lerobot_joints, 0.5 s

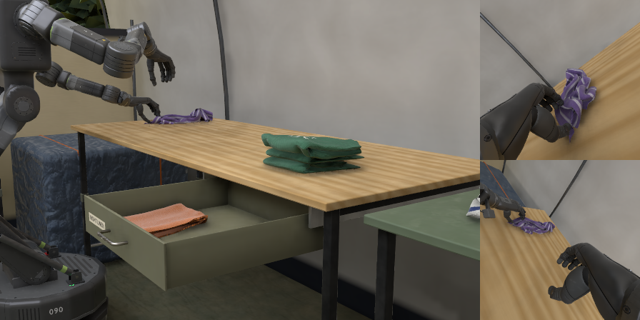R joints 52 49 -49 120 50 -68 29, 478 -144 989, 15 9 -98, 85 50 17, 50, tips 15 14 124, 21 79 125, 4 80 125, -13 80 121, -28 82 109. L joints 44 40 -72 88 -19 -44 90, 601 210 809, 52 0 -86, -86 -1 -52, 40, tips 15 -19 124, 21 -75 126, 4 -74 126, -12 -75 121, -28 -77 109. Torso joints 321. Base. Camera -432 -2130 1062, 53 83 -18, 84 -54 0
{"right_j1.pos": 52.3, "right_j2.pos": 49.1, "right_j3.pos": -49.4, "right_j4.pos": 119.7, "right_j5.pos": 50.2, "right_j6.pos": -67.7, "right_j7.pos": 29.1, "right_grip.pos": 52, "right_thumb_x.pos": 15.2, "right_thumb_y.pos": 14.2, "right_thumb_z.pos": 124.2, "right_index_x.pos": 21.0, "right_index_y.pos": 79.1, "right_index_z.pos": 125.3, "right_middle_x.pos": 4.0, "right_middle_y.pos": 79.5, "right_middle_z.pos": 125.2, "right_ring_x.pos": -12.8, "right_ring_y.pos": 80.0, "right_ring_z.pos": 121.3, "right_little_x.pos": -27.9, "right_little_y.pos": 81.8, "right_little_z.pos": 109.4, "left_j1.pos": 43.9, "left_j2.pos": 40.4, "left_j3.pos": -71.8, "left_j4.pos": 87.6, "left_j5.pos": -19.0, "left_j6.pos": -44.5, "left_j7.pos": 90.2, "left_grip.pos": 42, "left_thumb_x.pos": 15.2, "left_thumb_y.pos": -19.5, "left_thumb_z.pos": 124.1, "left_index_x.pos": 21.4, "left_index_y.pos": -74.6, "left_index_z.pos": 125.6, "left_middle_x.pos": 3.8, "left_middle_y.pos": -74.2, "left_middle_z.pos": 125.7, "left_ring_x.pos": -12.5, "left_ring_y.pos": -75.0, "left_ring_z.pos": 121.4, "left_little_x.pos": -27.5, "left_little_y.pos": -77.1, "left_little_z.pos": 109.1, "t1.pos": 321.2, "forward.pos": 0.0, "left.pos": 0.0, "turn_left.pos": 0.0}

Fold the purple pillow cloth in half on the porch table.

{"right_j1.pos": 52.4, "right_j2.pos": 49.1, "right_j3.pos": -49.4, "right_j4.pos": 119.7, "right_j5.pos": 50.2, "right_j6.pos": -67.7, "right_j7.pos": 29.1, "right_grip.pos": 52, "right_thumb_x.pos": 15.2, "right_thumb_y.pos": 14.2, "right_thumb_z.pos": 124.2, "right_index_x.pos": 21.0, "right_index_y.pos": 79.3, "right_index_z.pos": 125.3, "right_middle_x.pos": 4.0, "right_middle_y.pos": 78.9, "right_middle_z.pos": 125.1, "right_ring_x.pos": -12.8, "right_ring_y.pos": 80.2, "right_ring_z.pos": 121.4, "right_little_x.pos": -27.8, "right_little_y.pos": 82.0, "right_little_z.pos": 109.4, "left_j1.pos": 41.9, "left_j2.pos": 42.1, "left_j3.pos": -71.4, "left_j4.pos": 91.1, "left_j5.pos": -20.2, "left_j6.pos": -46.1, "left_j7.pos": 90.7, "left_grip.pos": 49, "left_thumb_x.pos": 14.2, "left_thumb_y.pos": -12.4, "left_thumb_z.pos": 125.1, "left_index_x.pos": 21.8, "left_index_y.pos": -75.0, "left_index_z.pos": 125.7, "left_middle_x.pos": 3.7, "left_middle_y.pos": -74.1, "left_middle_z.pos": 125.7, "left_ring_x.pos": -12.5, "left_ring_y.pos": -75.1, "left_ring_z.pos": 121.4, "left_little_x.pos": -27.1, "left_little_y.pos": -76.4, "left_little_z.pos": 108.9, "t1.pos": 321.1, "forward.pos": 0.0, "left.pos": -0.1, "turn_left.pos": 0.0}
